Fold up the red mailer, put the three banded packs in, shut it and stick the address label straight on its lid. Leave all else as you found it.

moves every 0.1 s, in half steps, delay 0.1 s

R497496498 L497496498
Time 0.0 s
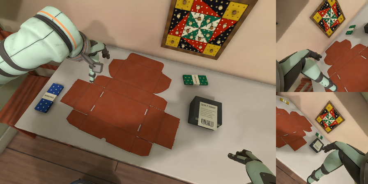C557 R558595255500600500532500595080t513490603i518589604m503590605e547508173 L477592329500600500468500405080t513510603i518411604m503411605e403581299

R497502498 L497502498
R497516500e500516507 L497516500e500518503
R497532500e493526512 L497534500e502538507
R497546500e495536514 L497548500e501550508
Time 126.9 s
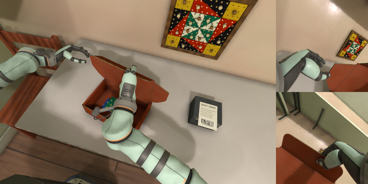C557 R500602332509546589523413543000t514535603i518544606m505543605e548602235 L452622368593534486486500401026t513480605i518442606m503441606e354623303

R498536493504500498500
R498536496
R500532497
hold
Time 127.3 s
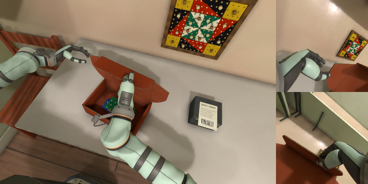C557 R499607330509541591521410539000t513533604i518542606m505545605e547607233 L452623368593534486486500401026t513480605i518442606m503441606e354623303

R502516501
hold
hold
R503510502t503526487i498479489m499488494
R503508502t501509496i499493497m499496498
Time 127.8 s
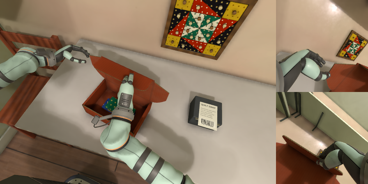C557 R499607330510540591521410538000t513533603i518543606m505545605e546608233 L452623368593534486486500401026t513480605i518442606m503441606e354623303

R503504502t500499500i500501500m500501500
R503500502i500501500
R501486498489500504500t500498500i500501500m501502500
R499470494485500506500t500498500i500501499m501502500e507474508
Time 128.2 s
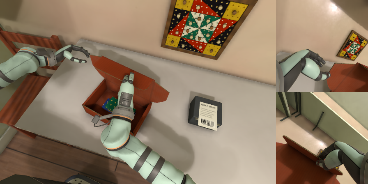C557 R499607330509542590521410539002t512532604i518546606m505547605e547608233 L453623368593534486486500401026t513480605i518442606m503441606e354623303

R494460488481500508500t500494500i500506499m500505500e507468510
R490454483479500512500t500489500i500516499m499511500e508466513
R489448477478500513500t501490501i500516498e505466514
R492450474478500513500i500508499m499506500e504468511
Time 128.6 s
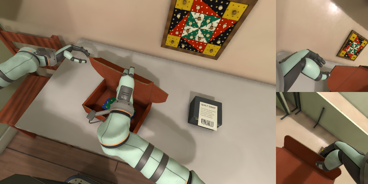C557 R498600328506554584527418550013t512526604i518552606m505553605e549602235 L453623368593534486486500401026t513480605i518442606m503441606e354623303

R509472472485500516500i500501500m499502500e515476486
R531502468493498522500t500499500i500498501e523490455
R550516463497498528500i500498501e532494427
R562522457496498532500e534488411
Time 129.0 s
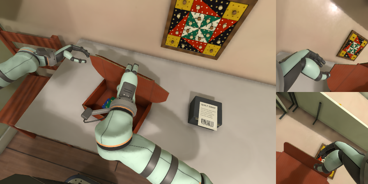C557 R500595322497563577537429560027t513520605i518560605m504559605e552597231 L452623368593534486485500401026t513480605i518442606m503441606e354623303

R563522455497498535500e530482405
R561522455497500535500e525476406
R561522455497500535500e518470406
R561522455497498535500e511466408
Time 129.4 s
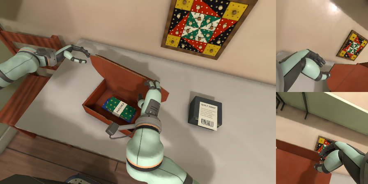C557 R513601313480562576553442562026t513520604i518559606m504559605e559593210 L453623368593534486485500401026t513480605i518442606m503441606e354623303

R559524457497498535500e504464418
R557524463497498535500
R553528482497498535500
R548534506497500535500
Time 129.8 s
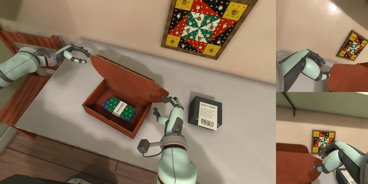C557 R526606304463556574566460564026t513520604i518559606m504559605e560585191 L453622368593534486485500401026t513480605i518442606m503441606e354623303

R542536531497500535500
R538538546497498535500
R536540549496498532500
R534540548496500532500
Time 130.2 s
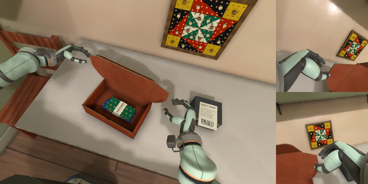C557 R535614309448546572573481566026t513520604i518559606m504559605e559590192 L453623368593534486486500401026t513480605i518442606m503441606e354623303

R529534541497500530500
R521526533498500523500
R511512518499500512500
hold
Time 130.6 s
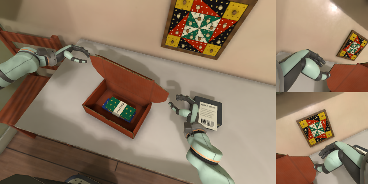C557 R542622319438535570575499567026t513520604i518559606m504559605e559595200 L453623368593534486486500401026t513480605i518442606m503441606e354623303

hold
hold
hold
R498498499
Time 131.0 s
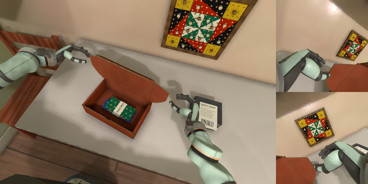C557 R542623320437534570575500567026t513520604i518559606m504559605e559595201 L453623368593534486486500401026t513480605i518442606m503441606e354623303

R497498500
hold
R497498498
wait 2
R480496507500502500500t500502500i500496500m500498500 L516498492500502500500t500497500i500504500m500503500
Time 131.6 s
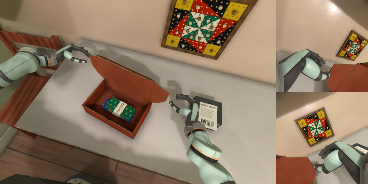C557 R542623320438534570575500567026t513520604i518559606m504559605e559595201 L453623368593534486486500401026t513480605i518442606m503441606e354623303

R462496514t500504500i500494500m500495500 L532498487t500494500i500506500m500506500
R457496518500502500500t500504500i500494500e494516525 L538496483500502500500i500506500
R460496520t500504500i500494500m500495500 L536494479t500495500i500507500m500506500
R474496511t500504500i500494500m500495500 L521496486t500495500i500507500m500506500
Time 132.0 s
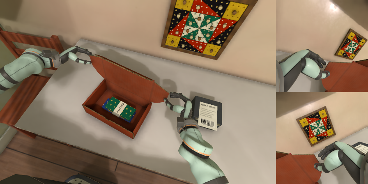C557 R536623323438534571575500566019t513523604i518554606m504555605e558598204 L459623366593534485484500401017t513476605i518446606m503446606e358624304

Ri500494500m500495500 Lt500495500i500507500m500506500
Rt500504500i500493499m500495500 Lt500495500i500507500m500506500
Rt500504500i500493499m500495500 Lt500495499i500506499m500506499
R498498499t500504500m500495500 Lt500494499m500506499
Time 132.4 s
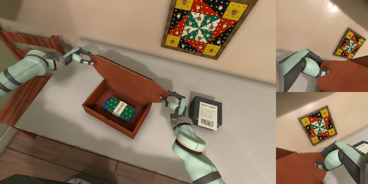C557 R533623324438534571576500565008t513527604i518547606m504549605e557599206 L461623364593534485484500401004t513470605i518454606m503453606e360625303

Rt500504500i499500500m500495500 Lt500493498i499506498m501503499
Rt499504500i500501500m500495500 Lt502478491i498514494m501507496
Rt500506498i499495498m500498498 Lt505466481i497522488m501511493
Rt502520491i499485494m500493496 Lt506463477i497524485m501513492
